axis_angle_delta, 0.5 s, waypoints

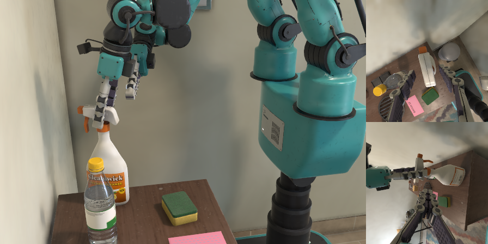R 573 102 263, 26 87 -43, -12 -41 -91, 0. L 648 212 249, 25 -8 -97, -30 -95 0, 64. Camera 632 1130 616, -18 -90 -39, -98 19 0

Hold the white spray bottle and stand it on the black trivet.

right position: 0.0 0.0 0.0
left position: 0.1 0.0 0.0; rotation: 0.83 0.55 0.01 0.1; gripper: 0.0
